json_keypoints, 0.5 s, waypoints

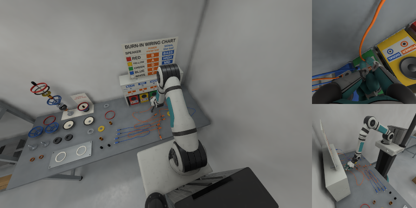R 687 -48 41, 69 -2 -72, 72 -2 69, 23, tips 0 36 63, -15 13 82, 9 7 145, -9 7 145, 14 2 78. Base. Camera 13 162 918, 57 -20 -80, -33 -94 0
{"arm": {"points": [604.1, -44.9, 127.8, 671.4, -47.1, 26.2, 702.5, -48.0, 55.9], "thumb": [0.0, 35.8, 63.4], "index": [-15.4, 13.1, 82.2], "middle": [9.2, 7.1, 144.9], "ring": [-9.0, 6.9, 144.8], "little": [14.0, 2.5, 78.1]}, "base": [0.0, 0.0, 0.000]}

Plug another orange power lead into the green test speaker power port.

{"arm": {"points": [621.0, -45.6, 134.9, 687.8, -47.8, 32.6, 720.8, -48.8, 64.4], "thumb": [0.0, 33.0, 90.7], "index": [5.9, -2.1, 23.6], "middle": [5.7, 11.0, 145.7], "ring": [-6.6, 14.3, 146.7], "little": [-4.7, 4.8, 19.5]}, "base": [-0.1, 0.0, 0.000]}
